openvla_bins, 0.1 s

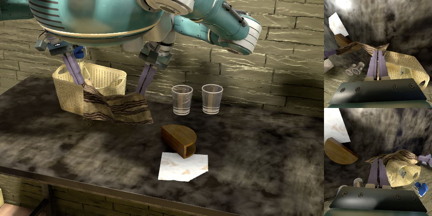R -60 -55 1201, -36 76 54, -88 -47 7, 3. L -253 -85 1254, 33 85 42, -89 13 43, 3. Camera 682, 1 -89 -45

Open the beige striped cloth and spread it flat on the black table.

128 134 132 130 129 127 15 128 134 133 132 129 127 13
